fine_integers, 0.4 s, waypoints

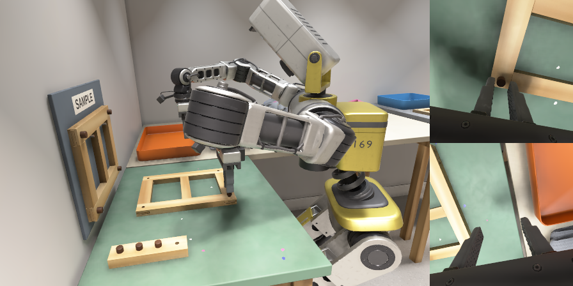R 484 -115 132, 0 0 -100, 35 -94 0, 60. L 283 139 52, 0 0 -100, 36 -93 0, 22. Base. Camera 166 802 408, 21 -92 -32, -98 -21 -5
48440,-11474,13168,-30910,-5535,-4,6021,28308,13858,5213,-30889,-5713,-3,2177,0,0,0

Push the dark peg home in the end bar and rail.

48532,-11492,13213,-30831,-5513,42,6021,28308,13858,5213,-30957,-5799,-40,0,36,17,6
